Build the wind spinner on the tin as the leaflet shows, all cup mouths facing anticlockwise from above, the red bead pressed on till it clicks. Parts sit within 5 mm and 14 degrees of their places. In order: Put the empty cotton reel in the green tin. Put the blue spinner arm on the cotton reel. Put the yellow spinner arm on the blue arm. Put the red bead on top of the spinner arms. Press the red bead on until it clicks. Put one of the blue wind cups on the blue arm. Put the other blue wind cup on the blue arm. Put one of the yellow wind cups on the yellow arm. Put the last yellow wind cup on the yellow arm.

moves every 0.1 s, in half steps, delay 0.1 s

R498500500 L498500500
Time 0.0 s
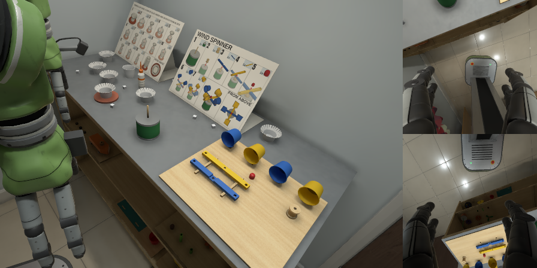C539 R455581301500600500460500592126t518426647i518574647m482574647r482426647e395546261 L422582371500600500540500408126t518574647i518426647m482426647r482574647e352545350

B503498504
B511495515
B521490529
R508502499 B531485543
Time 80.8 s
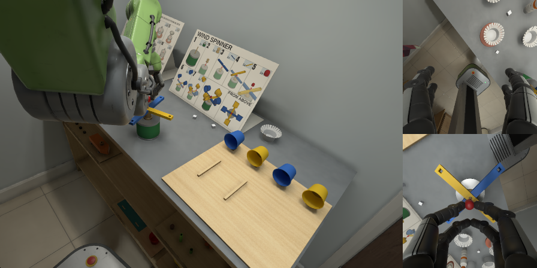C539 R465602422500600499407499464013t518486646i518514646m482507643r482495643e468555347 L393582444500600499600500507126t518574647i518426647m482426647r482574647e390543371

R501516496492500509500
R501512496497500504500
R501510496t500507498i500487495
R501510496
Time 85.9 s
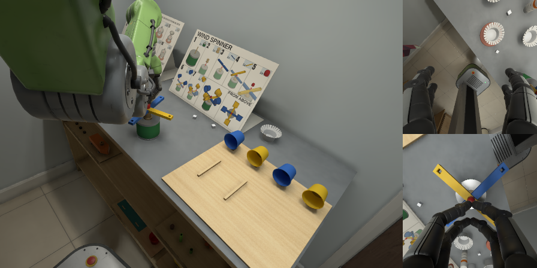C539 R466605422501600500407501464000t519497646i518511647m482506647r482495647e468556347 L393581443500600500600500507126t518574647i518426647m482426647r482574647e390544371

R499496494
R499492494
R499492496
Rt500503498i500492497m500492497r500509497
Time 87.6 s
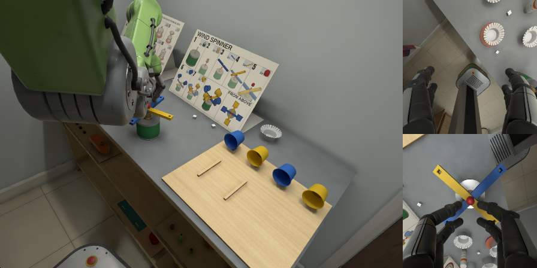C539 R466604422500600500407500464027t519479647i518521647m482521647r482479647e468556346 L393582444500600499600500507126t518574647i518426647m482426647r482574647e390543371

R501520496
R501518496
R501510496
hold
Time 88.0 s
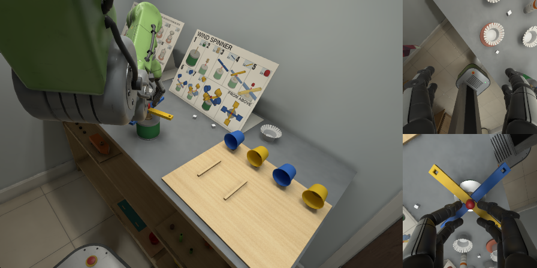C539 R466608421500600500407500464027t519479647i518521647m482521647r482478647e468557345 L393582444500600499600500507126t518574647i518426647m482426647r482574647e390543371

hold
hold
Rt500506500i500495500m500495500r500505500
hold
Rt500506500i500495500m500495500r500506500
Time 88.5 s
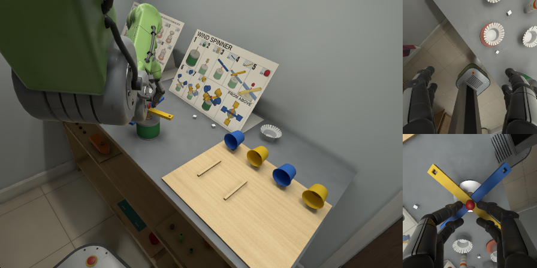C539 R466608421500600500407500464021t519482647i518519647m482519647r482481647e468557345 L393582444500600499600500507126t518574647i518426647m482426647r482574647e390543371

Rt500504500i500495500m500495500r500506500
Rt500503499i500496499m500496499r500504499
Rt500506497i500491497m500492497r500507497
Rm500494497
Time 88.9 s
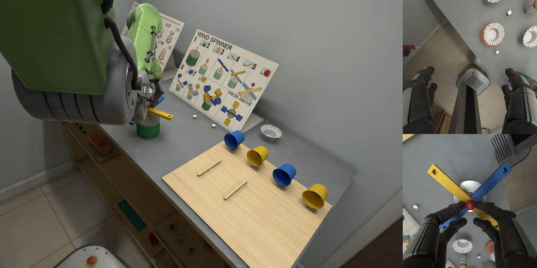C539 R466608421500600500407500464015t519486647i518516647m482513646r482487646e468557345 L393582444500600499600500507126t518574647i518426647m482426647r482574647e390543371

Rt500507498i500490497m500494498r500506498
hold
hold
R500496498
R500494498
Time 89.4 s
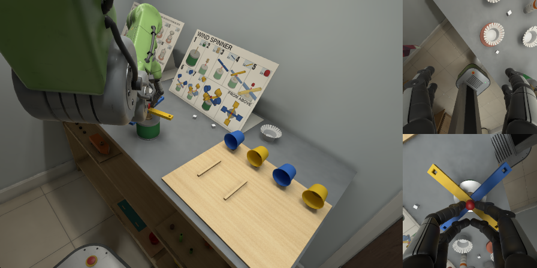C539 R466608421500600500407500464013t519486647i518516647m482507644r482493644e468557345 L393582444500600499600500507126t518574647i518426647m482426647r482574647e390543371

R501492496t500506498i500491497m500501500r500499500
R501490496t500505498i500492497
Ri500493497m500502501r500498501
hold
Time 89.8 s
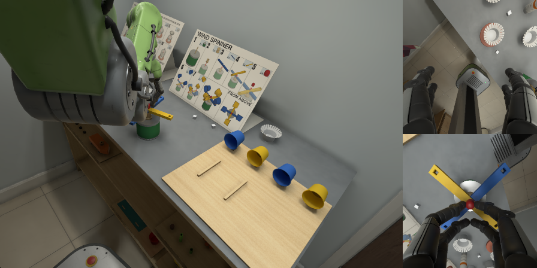C539 R466607421500600500407500464012t519487647i518515647m482508644r482492644e468557345 L393582444500600499600500507126t518574647i518426647m482426647r482574647e390543371

R500498498
hold
Rt500503499i500495499
Rt500501500i500498500
Rt500499500i500501500
Rt500499500m500502500r500498500
Rt500498500i500502500m500503500r500497500
Rt500497500i500502500m500503500r500497500
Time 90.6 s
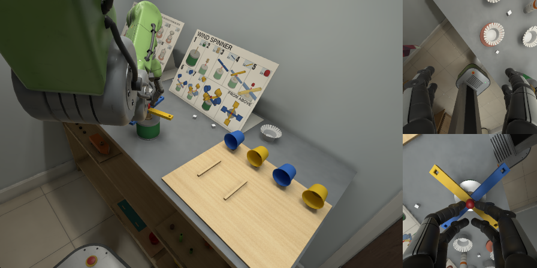C539 R466607421500600500407500464015t519486647i518516647m482510645r482490645e468557345 L393582444500600499600500507126t518574647i518426647m482426647r482574647e390543371

Rt500494500i500505500m500507501r500493501
Rt500490499i500510499m500513501r500487501
Rt500486499i500515499m500517501r500483501
Rt500484500i500518500m500520501r500481501
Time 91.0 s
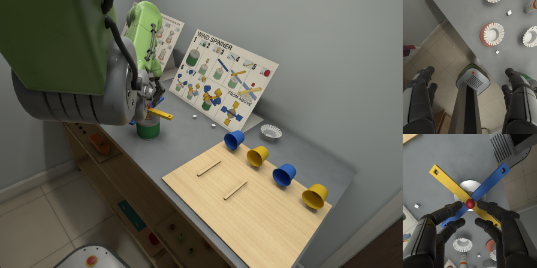C539 R466607421500600500407500464031t519477647i518524647m482520646r482480646e468557345 L393582444500600499600500507126t518574647i518426647m482426647r482574647e390543371

Rt500483500i500518500m500520500r500480500
Rt500486500i500514500m500516500r500484500
Ri500507500m500510500
Ri500503500r500495500
